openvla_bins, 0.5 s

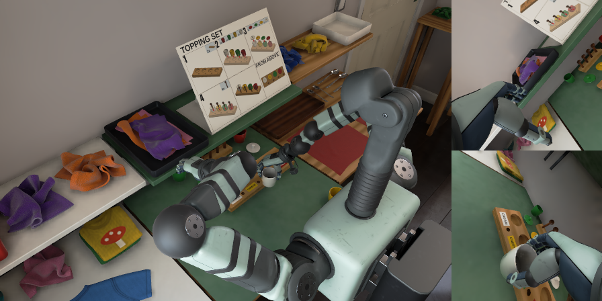R 169 98 1447, 1 73 68, -95 -20 23, 55, tips 13 6 105, 18 73 105, 3 74 105, -11 70 102. L -83 81 1047, -16 58 80, 66 67 -35, 81, tips 12 8 104, 18 -86 105, 3 -87 105, -10 -87 103. Base. Camera 1165, -1 -73 -69

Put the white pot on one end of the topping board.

73 135 125 128 128 128 127 128 128 128 128 128 128 128 128 128 128 128 128 128 128 128 128 128 128 255 128 128 128 128 128 128 128 128 128 128 128 128 128 128 128
